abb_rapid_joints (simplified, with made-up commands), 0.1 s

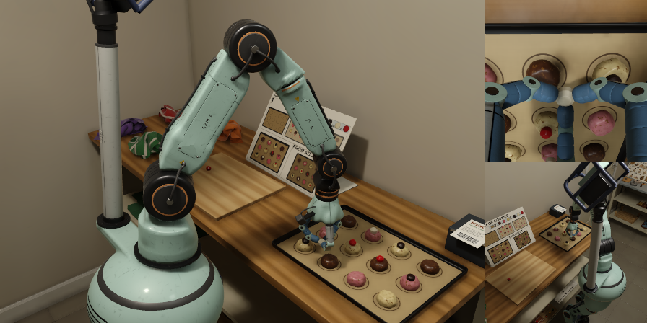R joints 28 20 126 8 28 -94, 326 -179 52, -1 1 -100, 51 86 1, 15, tips 0 -18 132, 14 8 132, -12 6 132. Torso joints 289. Base. Camera -448 -835 797, 55 71 -44, 78 -62 -2
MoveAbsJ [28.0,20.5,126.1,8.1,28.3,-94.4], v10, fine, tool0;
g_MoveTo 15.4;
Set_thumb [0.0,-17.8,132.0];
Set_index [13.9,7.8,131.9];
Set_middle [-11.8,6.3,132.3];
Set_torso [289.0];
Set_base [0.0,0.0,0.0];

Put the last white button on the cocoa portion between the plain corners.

MoveAbsJ [31.0,24.3,124.1,8.0,26.4,-97.4], v300, fine, tool0;
g_MoveTo 0.4;
Set_thumb [0.0,-15.6,130.9];
Set_index [9.9,5.1,129.1];
Set_middle [-8.1,4.4,130.3];
Set_base [0.0,-0.1,0.0];
